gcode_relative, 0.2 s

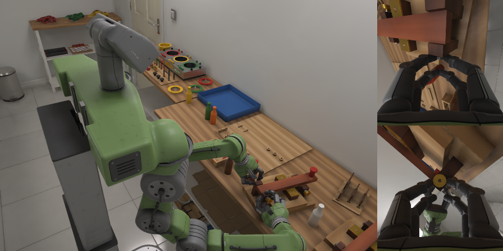R 513 -232 104, 49 81 -32, -72 17 -67, 23, tips 18 -20 147, 18 19 146, -18 15 146, -18 -15 146. L 551 -117 93, 50 -13 -86, -83 20 -51, 8, tips 18 12 145, 18 -12 145, -18 -6 145, -18 4 145. Base. Camera -140 -634 961, 44 67 -59, 85 -52 4

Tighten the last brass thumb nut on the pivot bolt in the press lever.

T1 G91 G1 X1.1 Y0.0 Z0.3 A0.9 B3.8 C0.0 S19.2
T1 M100 (thumb) 0.0 1.4 -0.9
T1 M100 (index) 0.0 -1.6 -0.8
T1 M100 (middle) 0.0 -1.1 -0.9
T1 M100 (ring) 0.0 2.6 -1.1
T2 G91 G1 X0.0 Y0.0 Z0.0 A0.0 B0.0 C0.0 S0.0
